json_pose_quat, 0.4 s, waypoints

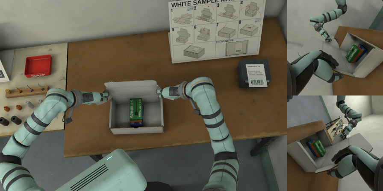R 504 -135 181, 39 11 -91, 6 99 15, 25, tips 11 20 105, 18 57 105, 4 59 105. L 504 133 181, 39 -12 -91, -9 98 -17, 23, tips 12 -22 104, 17 -57 105, 4 -59 105. Base. Camera 23 -119 1189, 43 7 -90, -3 -100 -9
{"right": {"position": [0.504, -0.135, 0.181], "rotation": [0.197, 0.043, 0.977, 0.067], "gripper": 0.025, "thumb": [0.011, 0.020, 0.105], "index": [0.018, 0.057, 0.105], "middle": [0.004, 0.059, 0.105]}, "left": {"position": [0.504, 0.133, 0.181], "rotation": [0.197, -0.061, 0.975, -0.076], "gripper": 0.023, "thumb": [0.012, -0.022, 0.104], "index": [0.017, -0.057, 0.105], "middle": [0.004, -0.059, 0.105]}, "base": [0.000, 0.000, 0.000]}

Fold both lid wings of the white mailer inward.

{"right": {"position": [0.496, -0.125, 0.179], "rotation": [0.207, 0.175, 0.956, 0.115], "gripper": 0.033, "thumb": [0.013, 0.013, 0.105], "index": [0.018, 0.059, 0.105], "middle": [0.003, 0.059, 0.106]}, "left": {"position": [0.497, 0.124, 0.179], "rotation": [0.207, -0.184, 0.953, -0.120], "gripper": 0.033, "thumb": [0.013, -0.014, 0.105], "index": [0.017, -0.059, 0.105]}}
